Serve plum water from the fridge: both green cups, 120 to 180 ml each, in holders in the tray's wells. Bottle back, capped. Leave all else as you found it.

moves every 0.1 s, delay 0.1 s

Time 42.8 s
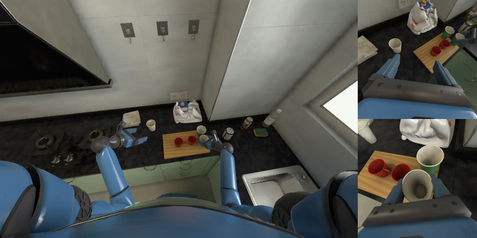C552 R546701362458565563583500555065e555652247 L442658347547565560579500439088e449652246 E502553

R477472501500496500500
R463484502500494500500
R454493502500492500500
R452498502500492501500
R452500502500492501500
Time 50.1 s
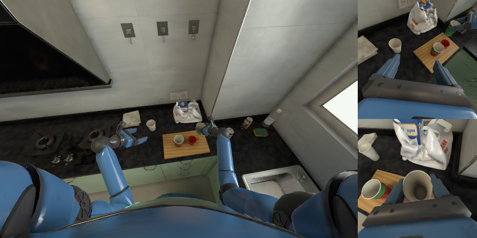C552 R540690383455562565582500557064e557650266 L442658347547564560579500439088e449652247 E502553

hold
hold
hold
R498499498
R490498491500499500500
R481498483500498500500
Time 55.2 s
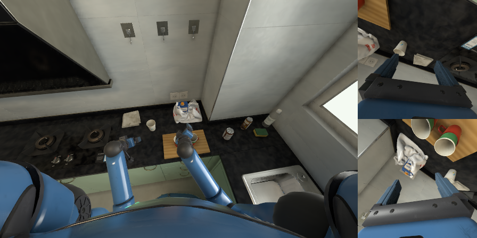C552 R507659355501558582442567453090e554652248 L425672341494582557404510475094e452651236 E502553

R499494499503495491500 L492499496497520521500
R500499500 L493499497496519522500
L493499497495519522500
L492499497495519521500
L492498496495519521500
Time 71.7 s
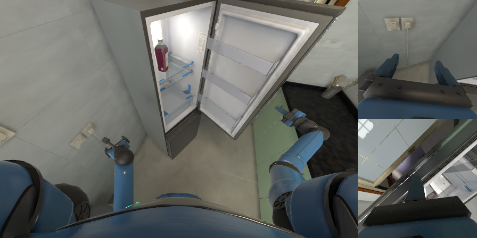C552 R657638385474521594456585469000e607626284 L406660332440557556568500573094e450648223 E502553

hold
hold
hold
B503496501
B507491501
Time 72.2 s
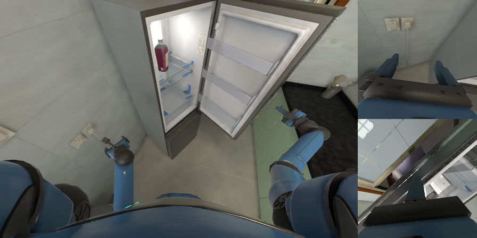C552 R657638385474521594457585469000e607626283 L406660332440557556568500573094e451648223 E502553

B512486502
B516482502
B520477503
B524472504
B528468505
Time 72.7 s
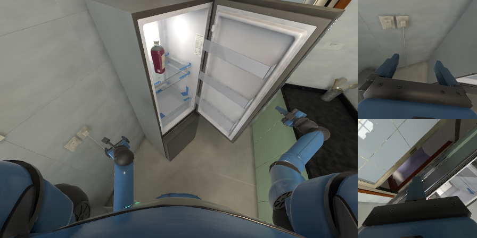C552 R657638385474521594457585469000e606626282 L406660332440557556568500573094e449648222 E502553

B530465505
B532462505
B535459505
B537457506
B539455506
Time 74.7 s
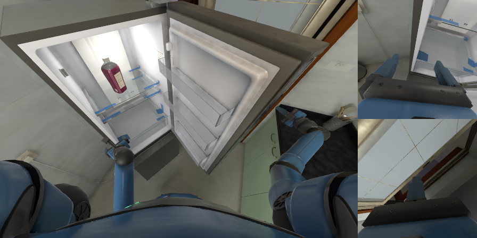C552 R657639385474521594456585469000e606626283 L406660332440557556568500573094e449648222 E502553

hold
hold
L505491511502500502500
L513482525505499505500
L518477536506499507500
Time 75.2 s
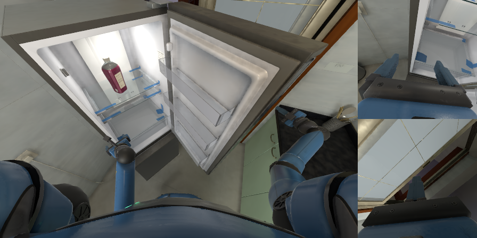C552 R658638385474521594457585470000e608626285 L408657336439554557568500573094e450649225 E502553

L521473542507499509500
L522470544508499509500
L521470542509499509500
L521470541509499509500
L521469540508499509500
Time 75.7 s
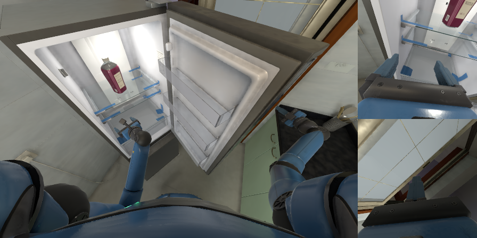C552 R657638385474521594457585469000e607626283 L419642358429534562566501575094e447652246 E502553

L522469541508499509500
L522470543508499509500
L519470544508499508500
L514471545507499508500
L505473546507499507500
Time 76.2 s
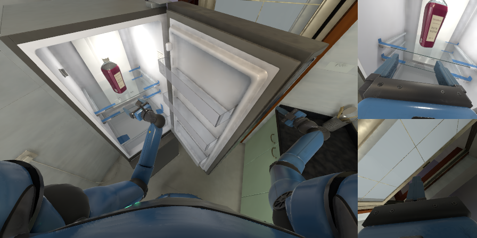C552 R657638385474521594456585469000e607626283 L430625382424513563564500577094e453649271 E502553

L494476546506499506500
L479483543503499504500
L468489538501499502500
L468494530
L475497521500500500500
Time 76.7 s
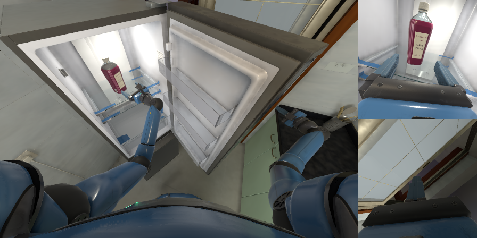C552 R657638385474521594456585469000e607626283 L421615406421502561561500579094e456640293 E502553

L486498510
hold
hold
hold
L493500505500496500500
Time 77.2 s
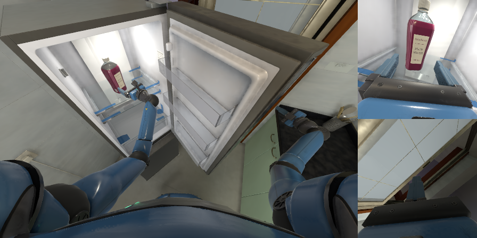C552 R657638385474521594456585469000e607626284 L417615410421502561561500579094e453638298 E502553

L486500512500493500500
L480499517501491500500
L477499520500490499500
L475499520500491499500
L473499518500493500500
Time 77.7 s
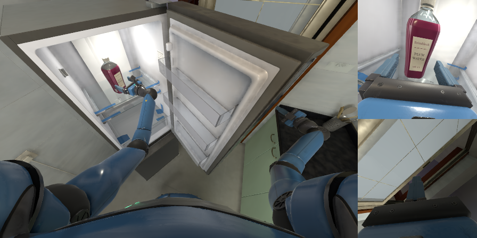C552 R657638385474521594457585469000e607626283 L407614418413502549549500587094e453630309 E502553

L473499515500496500500
L473499513
L476500511
L481500509
L486500507
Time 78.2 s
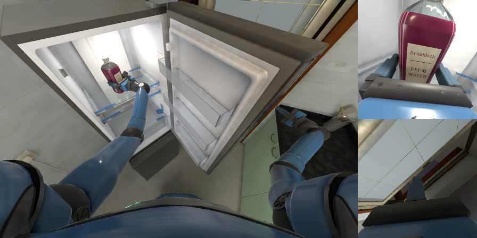C552 R657638385474521594457585469000e607626284 L393614426410501544544500590094e447619320 E502553

L491500505
L495499503
hold
L500500499
hold
L500500499500500500496
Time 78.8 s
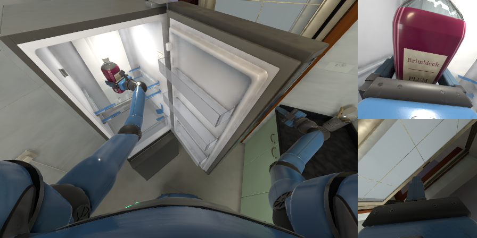C552 R657638385474521594457585469000e607626284 L389614428410502544544500590094e445616322 E502553

hold
hold
hold
L500499500500500500496
hold
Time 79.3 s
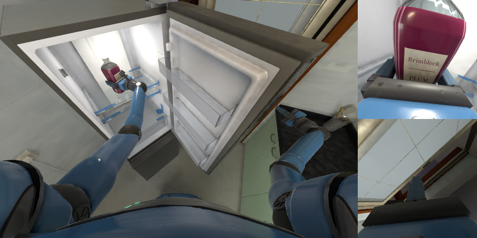C552 R657638385474521594457585469000e607626283 L389614428410502544544500590086e445617322 E502553

L500500500500500500496
hold
L500499500500500500496
L500494499
L503488498500500500496
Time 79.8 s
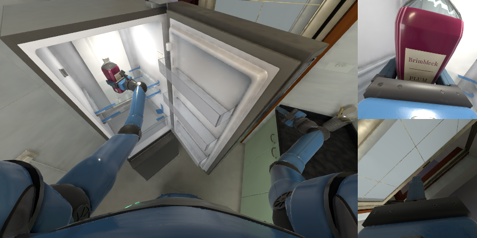C552 R657638385474521594457585469000e607626284 L389614428410502544544500590080e445616322 E502553

L514484489500502500500
L528485478500504500496
L537489470500505501500
L541492467501505501496
L542496467501505500500
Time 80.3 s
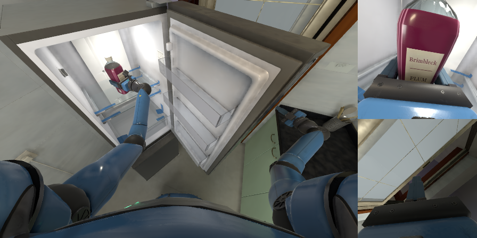C552 R657638385474521594457585469000e607626283 L402609418413502550550501587075e449626313 E502553

L541497468500505500500
L539498468500505501500
L537499466501504501496
L532503462501504500500
L526507457501504500500
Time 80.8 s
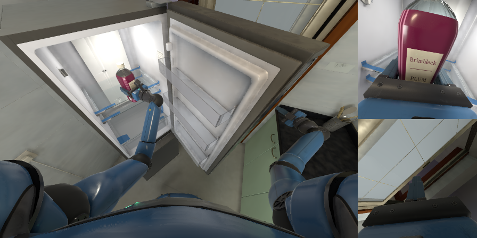C552 R657638385474521594457585469000e607626283 L424609400419502558558500582074e457639295 E502553

L516511454500503501500
L506516453500502500506
L495520454
L487522456
L483524458
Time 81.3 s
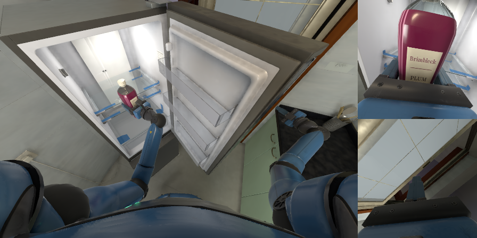C552 R657638385474521594456585469000e607626283 L428618375422503562562500579073e454649272 E502553

L480524458
L480524458
L480524458
L481524458500499501500
L480524458
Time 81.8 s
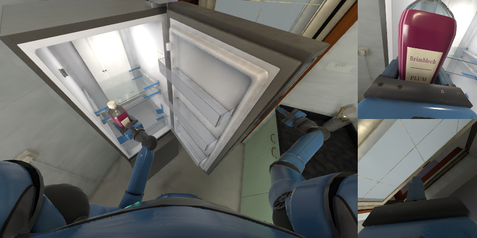C552 R657638385474521594457585469000e607626283 L418632352421502562562500579073e446652244 E502553

L480523459
L481523461
L485519467500499500500
L489514475
L494507487
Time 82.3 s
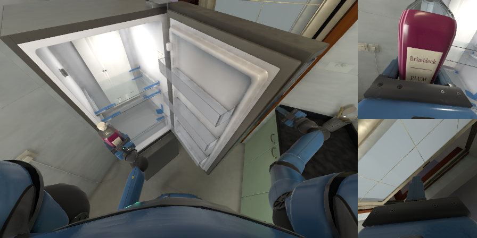C552 R657638385474521594457585469000e607626284 L408645332421502561561500579073e442647218 E502553

hold
hold
L501499500
hold
B497500501
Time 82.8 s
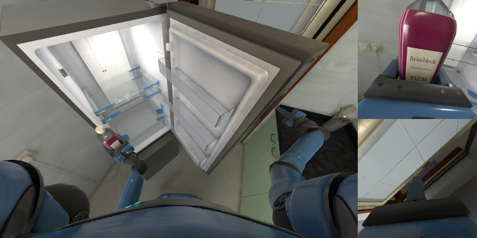C552 R657638385474521594457585469000e607626283 L407646330421502561561500579073e442645215 E502553

B488502501
B474504502
L499497495501500500500 B461507504
B451508506
B444509506
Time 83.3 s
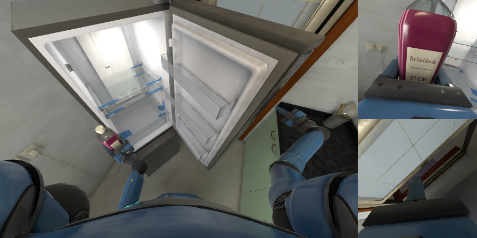C552 R657639384474522594456584469000e607626283 L407647329420502561561501580073e442645215 E502553

B441510506
B442510506
B446509506
B453508505
B462507504
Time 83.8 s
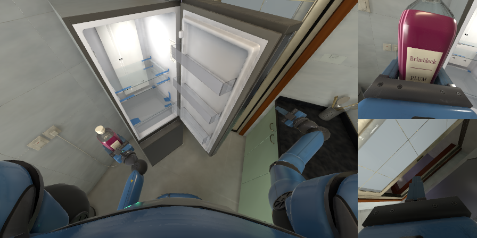C552 R658638385474521594457585470000e608626287 L407646330421502561561500579073e443645219 E502553

B474505503
B488502501
hold
hold
hold
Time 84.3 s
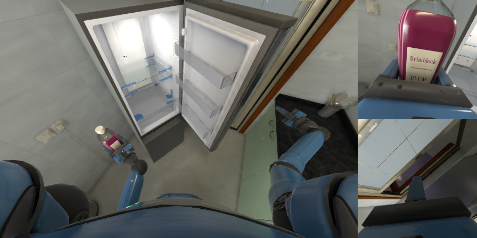C551 R658638385474521594457585470000e608626284 L407646330421502561561500579073e443645216 E502553

hold
hold
hold
hold
hold
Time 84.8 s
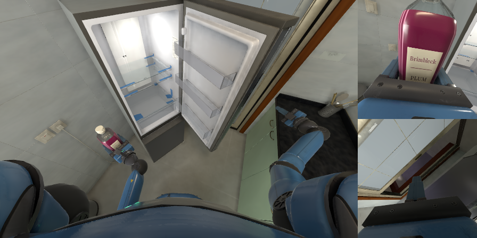C552 R657638385474521594457585470000e607626284 L407646330421502561561500580073e443645216 E502553

hold
R487504504498495501500
R471506505496490503500
R458507505495487504500
R451508506495485504500
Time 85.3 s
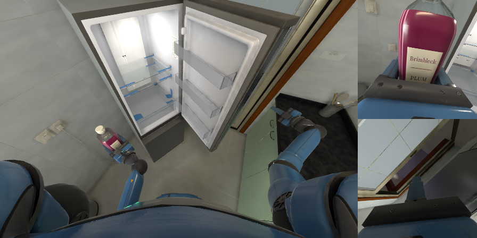C552 R649640386465524590458582462000e606626284 L407646330420502561561500580073e442645214 E502553

R449509507494483504500
R450510507493483504500
R451510507494483504500
R451509507494483504500
R451508505494484504500
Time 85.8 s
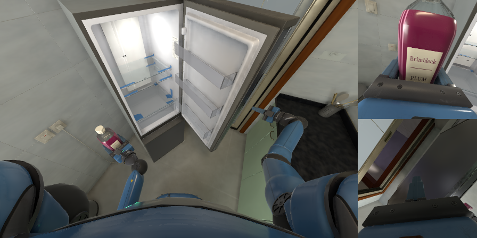C552 R621646391437529572467574441000e602626291 L407646330421502561561500580073e442645215 E502553

R450508502494485504500
R452506497495488503500
R456504491497491502500
R461502485499495501500
R466500481
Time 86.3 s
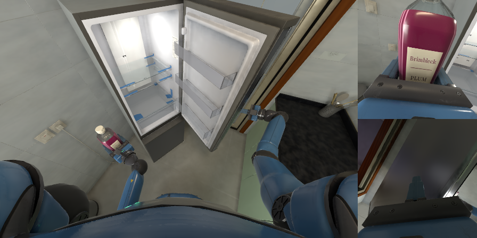C552 R595649389421531553478566428000e594628295 L407646330420502561561500580073e442645215 E502553

R467500478
R463500475500500500500
R459499474500501499500
R456499474501501498500
R454500475501501498500
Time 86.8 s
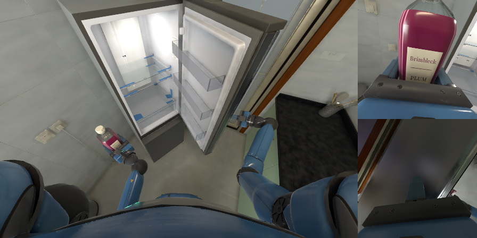C552 R574649377422533554478567429000e578642281 L407646330420502561561500580073e442645215 E502553

R454500476501502498500
R453500477501502498500
R453500479501502498500
R452500481501501498500
R450500484501501498500
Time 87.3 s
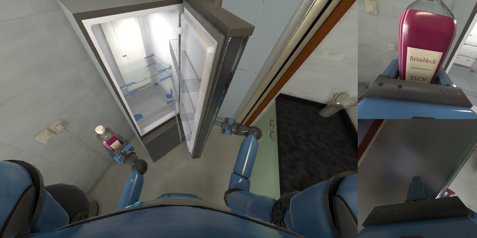C552 R548649364426535558478569431000e562651262 L407646330420502561561500580073e442645215 E502553

R449499487501502498500
R449499489500502498500
R449500491500502498500
R449500493501502498500
R448500496501502499500
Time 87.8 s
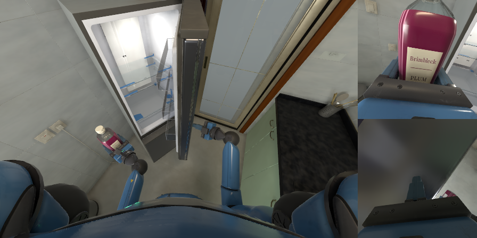C552 R520649358431538561479570432000e555652247 L407646330420502561561500580073e442645215 E502553

R448500499501502498500
R448500502500501498500
R448499504500501498500
R448500507500502498500
R448500509500502498500
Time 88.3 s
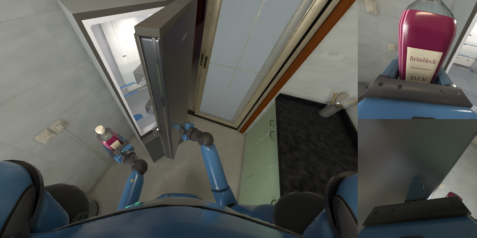C552 R491649359435540564479572434000e555652249 L407646330420502561561500580073e442645215 E502553

R449500511501502498500
R450499514501502498500
R453499516500502498500
R455500518500502498500
R458500519500501497500
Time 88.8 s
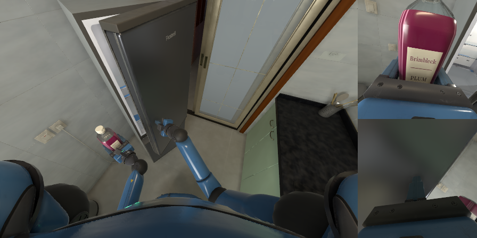C552 R463649366439542567479573435000e544650263 L407646330420502561561500580073e442645215 E502553

R461500519500501498500
R464499519500502498500
R466499518500502498500
R469499517500501498500
R472500517500501498500
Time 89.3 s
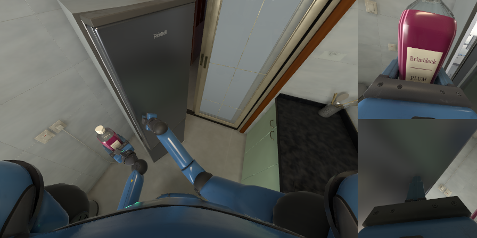C552 R442650376443545569481574436000e529643276 L407646330420502561561500580073e442645215 E502553

R475499516
R478499515500501499500
R483500514
R487500511500501499500
R490499509
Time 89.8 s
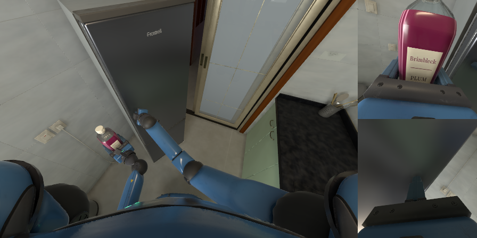C552 R430650384445546570481575436000e518634286 L407646330421502561561500580073e443645215 E502553

R491498508500501499500
R491499508
R491499507
R493499506
R495500504
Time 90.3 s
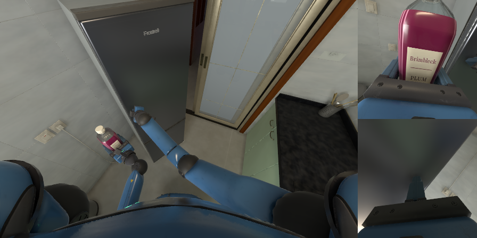C552 R425650389446547570481575436000e512628290 L407646330421502561561500580073e442645215 E502553

R498499502
R498499502
hold
hold
R505499493500500500540
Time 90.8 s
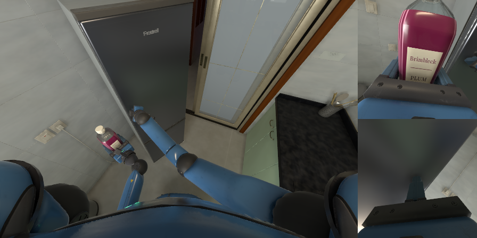C552 R423650390447547570482575436000e511627292 L407646330421502561561500580073e442645215 E502553

R512499484500501500540
R521500476498503502540
R530499475495505505540
R539502484488511513535
R546505497482518520500
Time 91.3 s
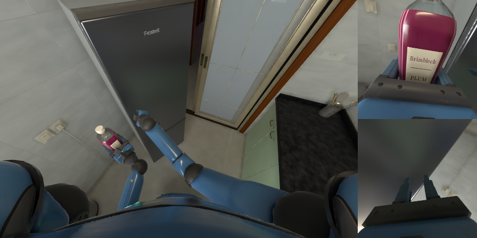C552 R434650380448548571473569433041e519636283 L407646330421502561561500579073e443645215 E502553

R549506505478522525500
R549507508476524527500
R549507507475525528500
R549505503475526529500
R549504499476527530500
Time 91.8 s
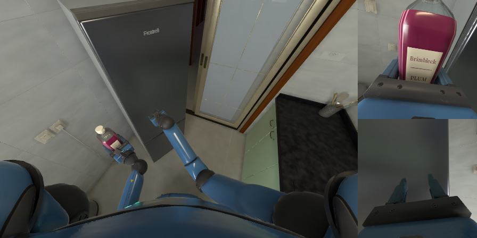C552 R461653382454555569422512439054e532643279 L407646330421502561561500579073e443645214 E502553

R550503496476528530500
R549503494475529531500
R548502492475529531500
R547500489475530532500
R546499485475531533500
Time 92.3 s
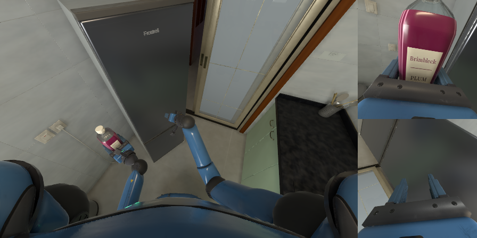C552 R485655380456561566415449490054e543647273 L407646330421502561561500579073e442645215 E502553

R545498481475531533500
R544496478475532533500
R541495475474533534500
R539494473474533534500
R537492470474533534500
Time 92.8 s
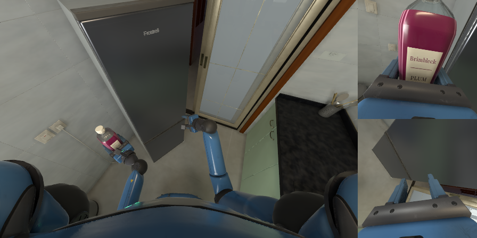C552 R512653368455564562485426566054e552651262 L407646330421502561561500579073e442645215 E502553

R534491467473533534500
R531490464473533534500
R527488463474533533500
R521489468478527528500
R515492476483520521500
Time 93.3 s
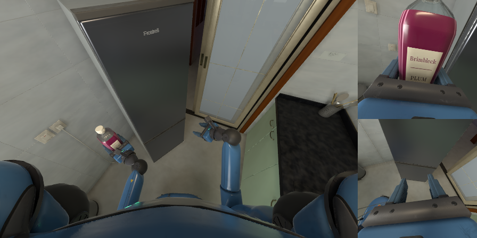C552 R529647349451564559565482574054e555652248 L407646330421502561561500579073e442645215 E502553

R508496488491511511500
R502499497
hold
hold
hold
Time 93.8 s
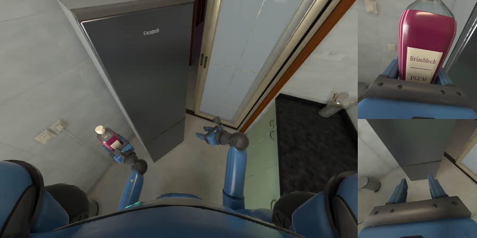C552 R532646344450564558576500565054e555652243 L407646330421502561561500579073e442645215 E502553

hold
B499500499
B497498495
B495496489
B492495483
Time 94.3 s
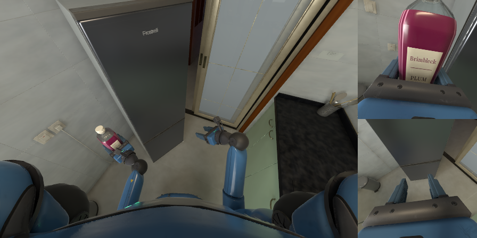C552 R532646344450564558576500565054e555652244 L407646330421502561561500579073e443645214 E502553

B489494477
B487491472
B484489466
B481488461
B479488456
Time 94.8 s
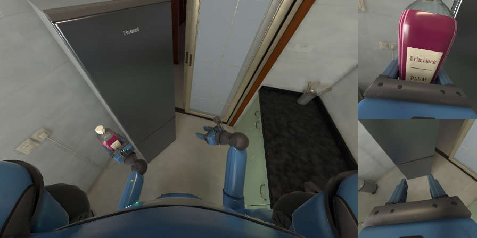C552 R532646344450564558576500565054e554652245 L407646330421502561561500580073e442645215 E502553

B477486451
B475485446
B473483442
B471482438
B469481434
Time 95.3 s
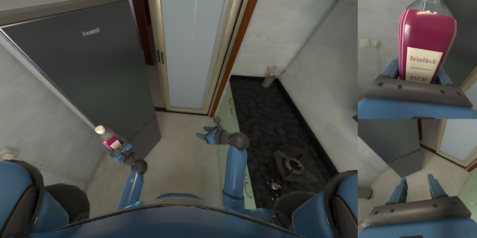C552 R532646344450564558576500565054e554652246 L407646330420502561561500580073e442645215 E502553

B467481431
B465480428
B464479425
B463478422
B462478421
